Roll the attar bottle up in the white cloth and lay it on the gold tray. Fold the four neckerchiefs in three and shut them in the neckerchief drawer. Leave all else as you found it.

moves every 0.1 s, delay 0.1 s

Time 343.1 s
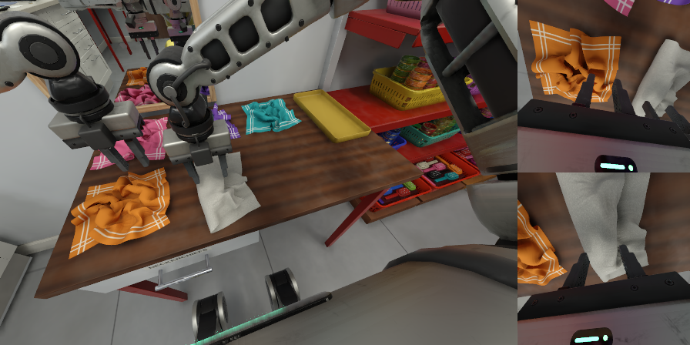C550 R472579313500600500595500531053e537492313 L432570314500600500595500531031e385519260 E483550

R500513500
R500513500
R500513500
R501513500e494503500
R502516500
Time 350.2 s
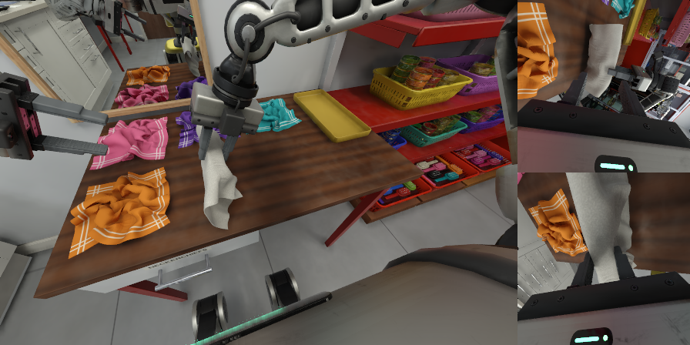C550 R477561313455588486584547528034e572496315 L436546310582550527547413516055e372530226 E483550

R509485500494500516500 L510497500502500495500
R508486500494500517500 L511497500501500495500
R508487499494500516500 L511497500501500496500
R507488499495499516500 L511497501502500496500
R506489499495500516500 L511498501502500495500
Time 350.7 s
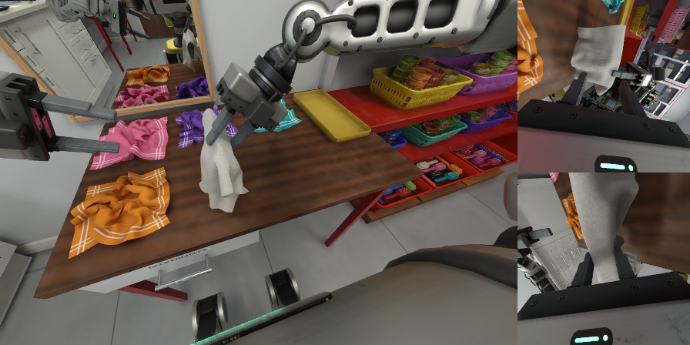C550 R481554313434572478568570522034e587506312 L441544310586543529541410514055e372531226 E483550

R505491499494500516500 L511498501501500495500
R504491498494500516500 L511497501501500495500
R504492499494500517500 L512497501502500495500
R504492499495500517500 L513497502502500496503
R503493499495500517500 L514497503502500496500
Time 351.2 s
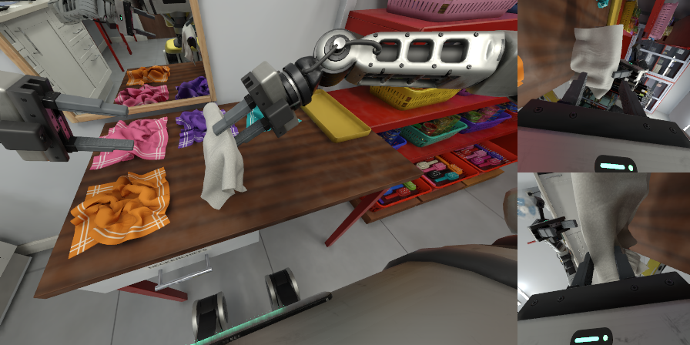C550 R484549312416546472544589514034e598520308 L447543311589534530532406511055e372533227 E483550

R502493499494500518500 L514498502501500495500
R502494498494499518500 L514498502501500495500
R503494498494500518500 L515497503502500495500
R503495498494500517500 L515497503502500495500
R502495499495500517500e501520495 L513498502501500496500
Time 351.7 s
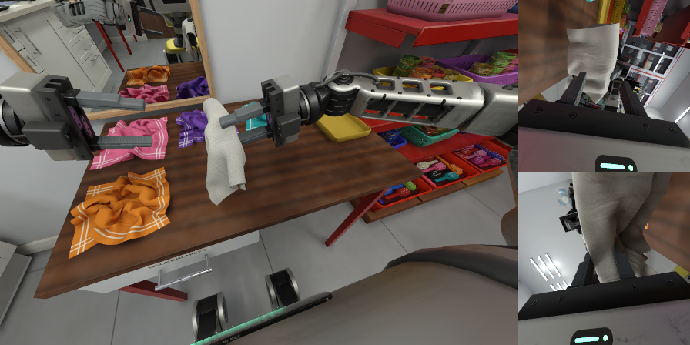C550 R485546312406514469513599504034e604533303 L455541312592525531524403508058e373536231 E483550

R501495499495500516500 L512498502501500496500
R501495499495500514500 L512498502501500496500
R502496499496500512500 L510498502502500497500
R502496499497500510500 L508498502502500498500
R501498500498500506500 L505499501
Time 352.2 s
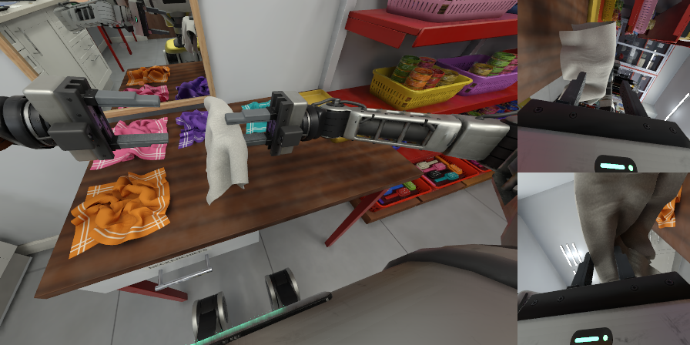C550 R486544311406486469487599495034e604544301 L461540313593518531518402505058e374538234 E483550

L502500501500500499500
R499500500500500501500
hold
hold
hold
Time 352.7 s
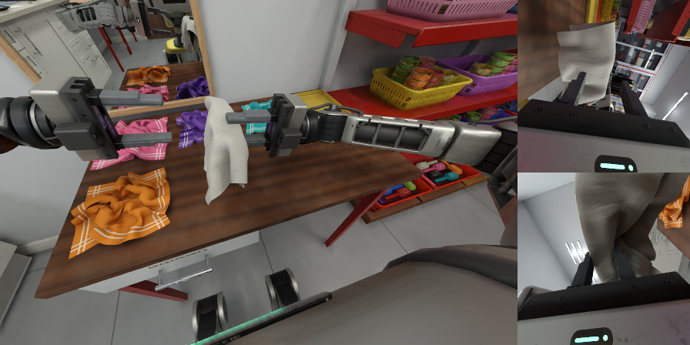C550 R486544311407482469483598494034e604546300 L462540314593517531516401505058e374539235 E483550

hold
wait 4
L510502503
L521504507500500500497
L528506509
L528506509
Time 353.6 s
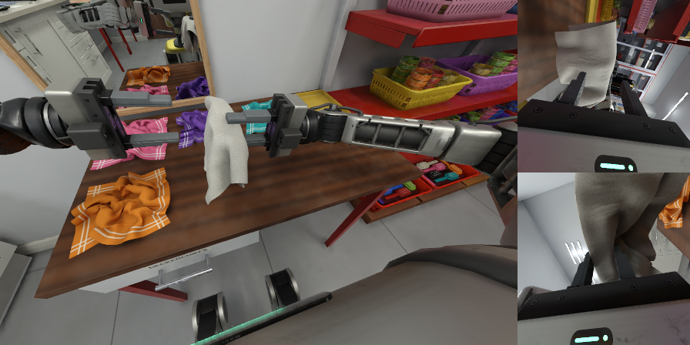C550 R486544311406482469483598494034e604546300 L466541315593517531516401505056e375540238 E483550

L525505508
L521504507
L518504506
L516503505
L515502505
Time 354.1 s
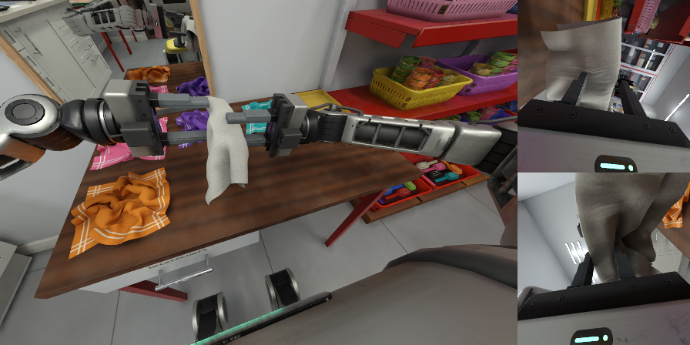C550 R486544311406482469483598494034e604546300 L479544319594517531516401505055e380541248 E483550

L513502504
L511502504
L509502503
L506501502
hold
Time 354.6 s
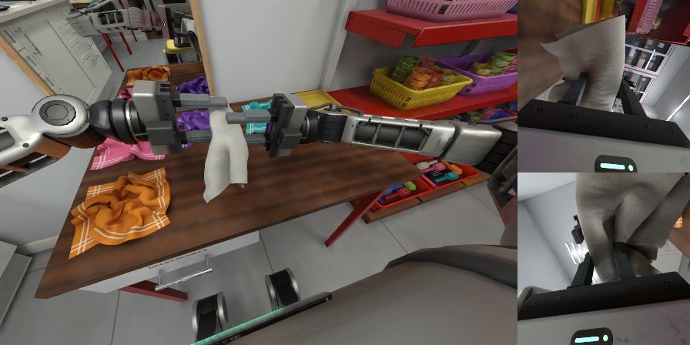C550 R486544311406482469483598494034e604546300 L485545321593517531516401505055e383541254 E483550

hold
hold
hold
hold
hold
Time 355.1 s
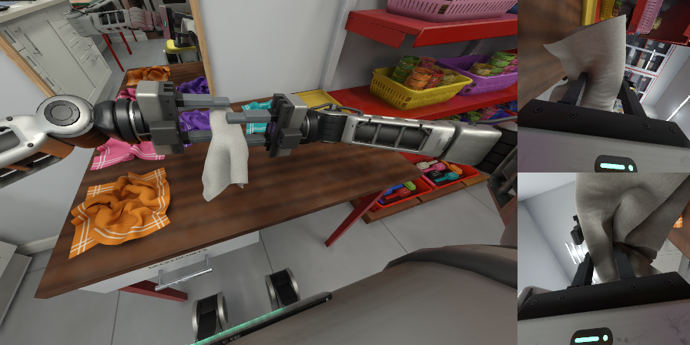C550 R486544311406482469483598494034e604546300 L486545322593517531516402505055e383541254 E483550

L500500500500500500493
L500499500
L500497500500500500493
hold
L501499500500500500493
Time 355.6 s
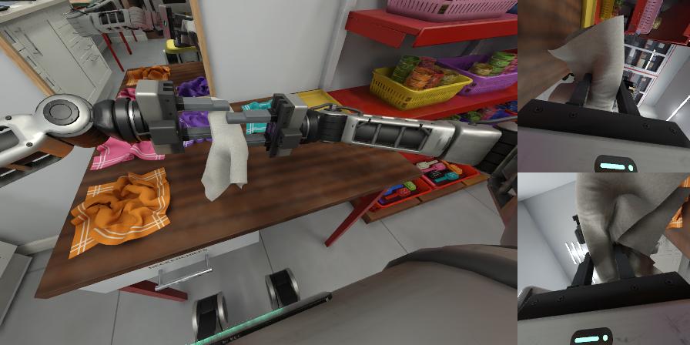C550 R486544311406482469483598494034e604546300 L486544322593517531517402505041e383541255 E483550

hold
L501499500500500500493
hold
L500499500500500500493
R500500499
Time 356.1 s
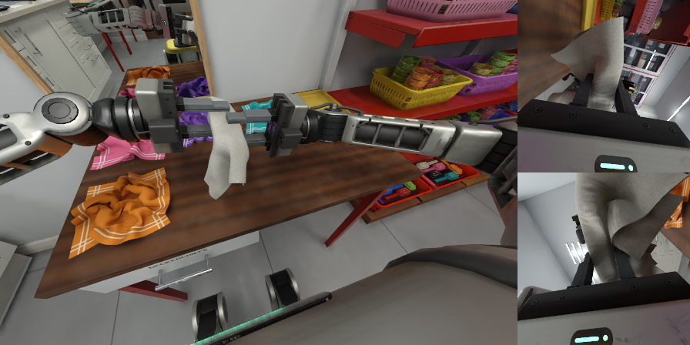C550 R486544311406482469483598494034e604546300 L486544322593518531517402505036e383541255 E483550

hold
hold
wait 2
R500500500500500500522
hold
hold
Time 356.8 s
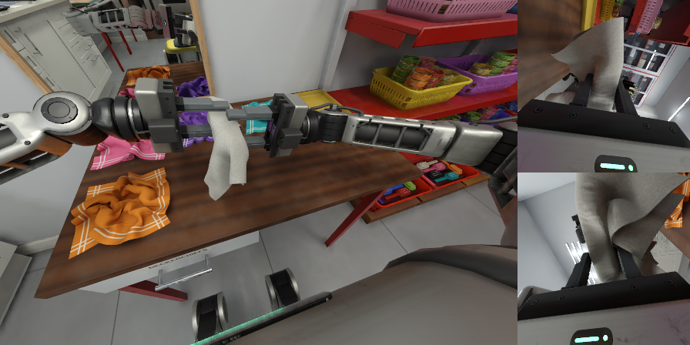C550 R486544311406482470483598494056e604546300 L486544322593518531517402505036e383540255 E483550

hold
hold
hold
hold
R506502502
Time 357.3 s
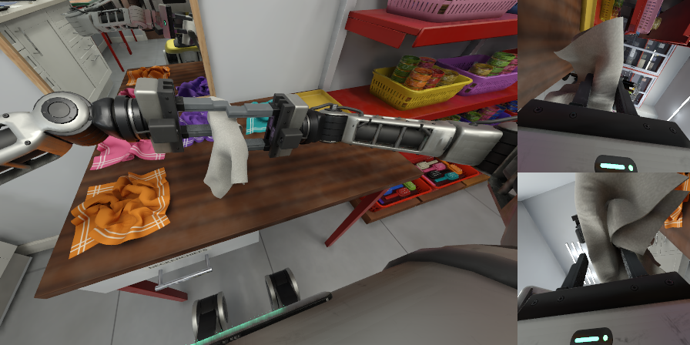C550 R486544311406482469483598494056e604546300 L486544322593518531517402505036e383541255 E483550

R513503504
R519504506 L500500499
R521504507
R521503507 L499500500
R519502506 L499500500
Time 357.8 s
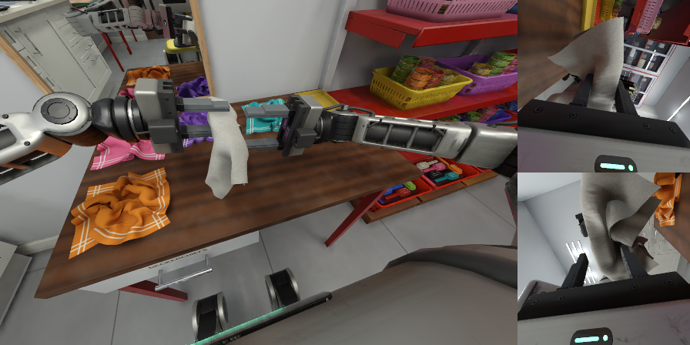C550 R495545314406482470483598494056e609544295 L486544322593518531517402505036e383541255 E483550

R518502506501499499500 L498500499
R516501506501499498500 L497500498499500502500
R515500507501500495500 L496501498498500506500
R515499508502500493500 L496501497497500510500
R514499509503500491500 L495502495496500513500
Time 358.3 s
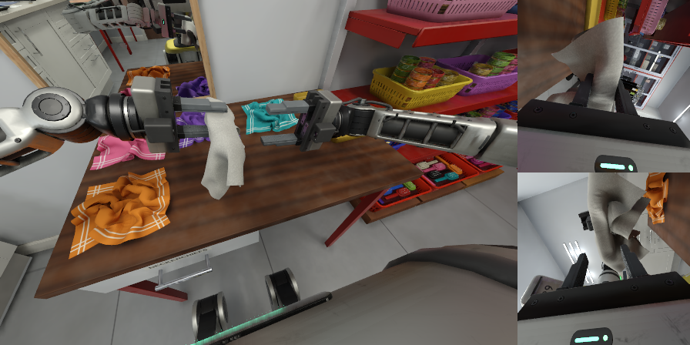C550 R504546318406489469490599496056e613540292 L484545321592526531525403508036e382535254 E483550

R514499509504500490500 L494502494495500515500
R513499510504500488500 L493503494494500516500
R512499510504500487500 L494503494493500517500e504465504
R510499509504500487500 L494503494493500518500e507463505
R509499508504500488500 L494503494494500519500e509467506
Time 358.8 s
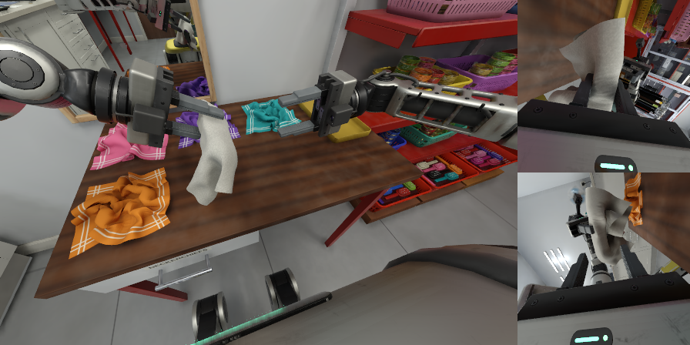C550 R510545323405510469509600503056e614535290 L481546318581552527549415517036e382521255 E483550

R506499508504500488500 L496503494495500517500e511472507
R505499507504500489500 L496502495495500516500e512476508
R504498506504500489500 L497502496495500515500e513478509
R504498506504500490500 L498503496495500515500
R503498506504500490500 L498504495495500515500
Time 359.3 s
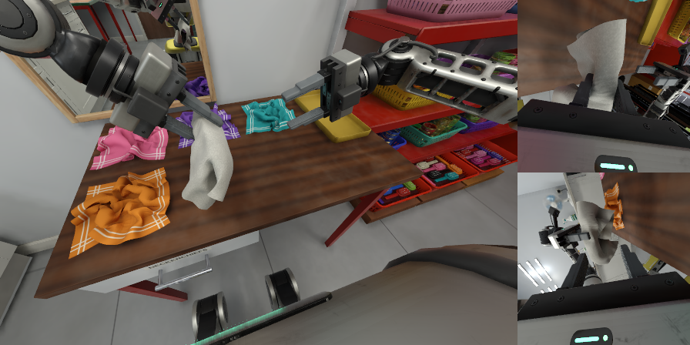C550 R514545326410532470530595510056e614532291 L479548315561576521573436524036e388507259 E483550

R502498505503500489500 L498503495494500516500
R502497505503500489500 L498503495494500516500
R502497506504500489500 L499503496495500516500
R502497506504500490500 L499503496495500516500
R501497505503500490500 L499503496495500516500
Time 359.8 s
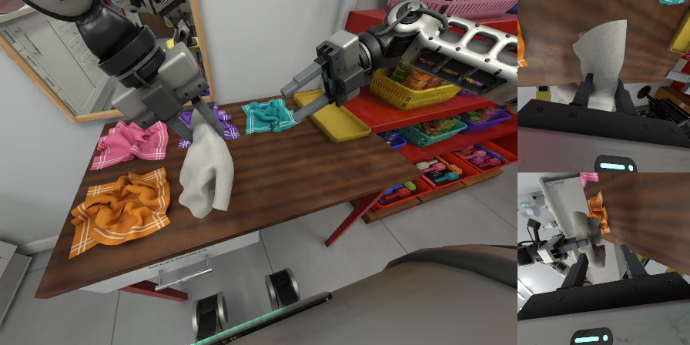C550 R515543329418551473548586516056e612530295 L478550313536593512588462529036e398496265 E483550

R501497505503500490500 L499504496495500515500e524484509
R501497504503500491500 L499503496495500514500e524485508
R501497504503500491500 L499503496495500513500
R501497504503500492500 L500502496496500512500
R501498504502500493500 L499502497496500510500
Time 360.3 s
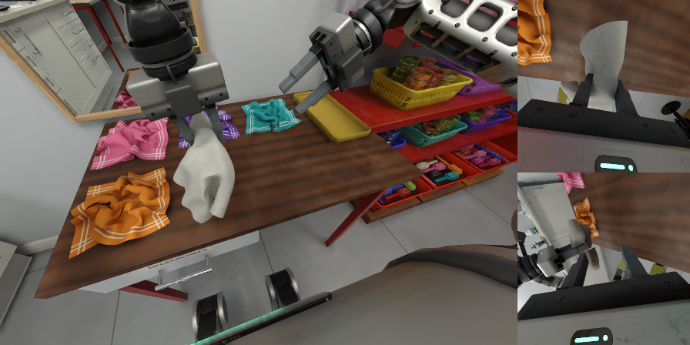C550 R515542332428566476562576521056e608527299 L478552310510599503594489531036e410489270 E483550

R501498503502500494500 L499501498497500508500
L499501499498500505500
L500500499
hold
hold
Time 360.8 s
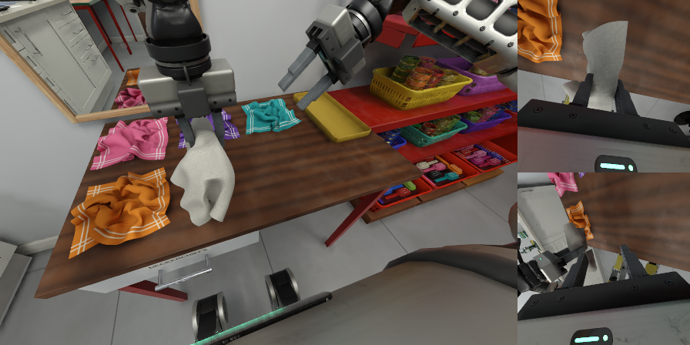C550 R516541333433571478567571522056e606525302 L477552310500600500595500532036e417487272 E483550

hold
hold
hold
hold
hold
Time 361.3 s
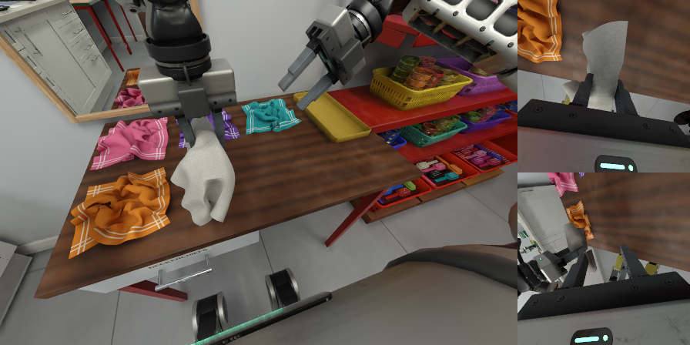C550 R516541333433571478567571522056e606525302 L477552310500600500595500531036e417487272 E483550

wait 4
L500500500500511500500
L500500500500524500500
L500500500500537500500e497508504
L500499500500547500500
L500499500500552500500
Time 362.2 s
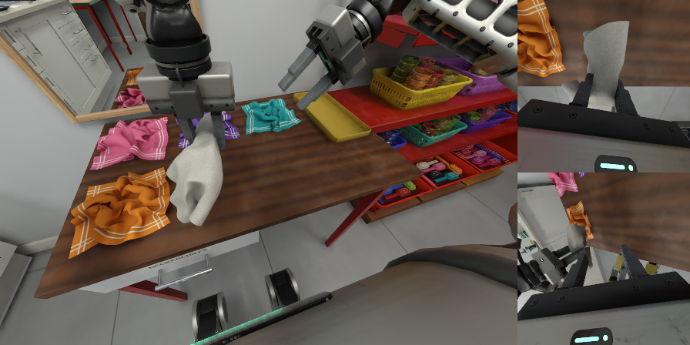C550 R516541333433571478567571522056e606525301 L478552310500600500600500500036e416489274 E483550

L500500500500553500500e496513506
L500500500500553500500
L500499500500554500500e498511505
L500500500500554501500
L500500500500553501500
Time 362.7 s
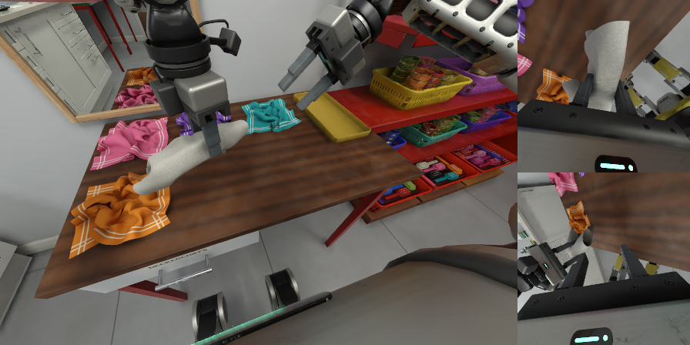C550 R516541333433571478567571522056e606525301 L477552310501600500557500418036e413496276 E483550

L500500499500553500500e499510504
L500500500500554500500
L500499500500554500500
L500499500500553501500e500509504
L500500500500553501500
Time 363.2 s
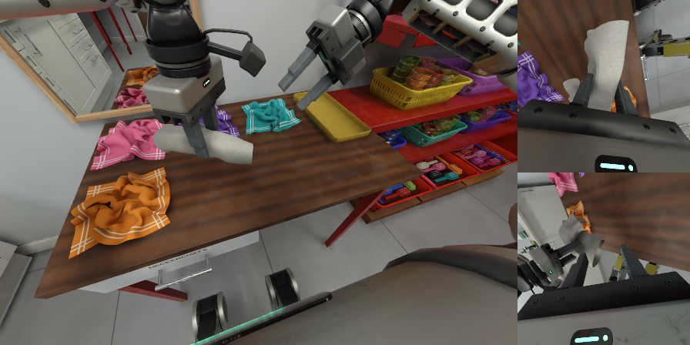C550 R516541333433571478567571522056e606525301 L477552310500600500463500407036e412503279 E483550

L501500500500552500500
L500500500500543500500e499507502
L500499500501531499500
L502500500502517496500
L504501501503506491500
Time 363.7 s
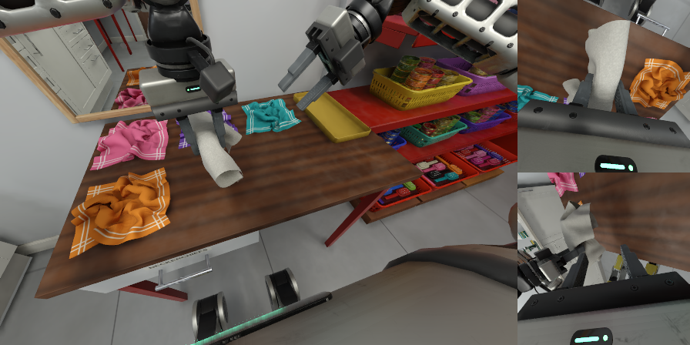C550 R516541333433571478567571522056e606525301 L478552310500600500407500463036e412507280 E483550

L506501502504501487500
L507501501505500485500
L507501501506500484500
L507502502506500483500e479516488
L508502502506500482500e478517486
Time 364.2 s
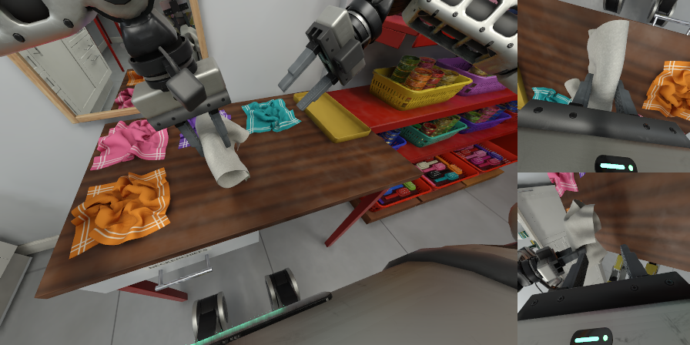C550 R516541333433571478567571522056e606525301 L481553310523597508408524470036e403514277 E483550

L509502502506500482500
L508501501506500483500
L508501502505500483500
L507502502505500484500
L506502502505500486500
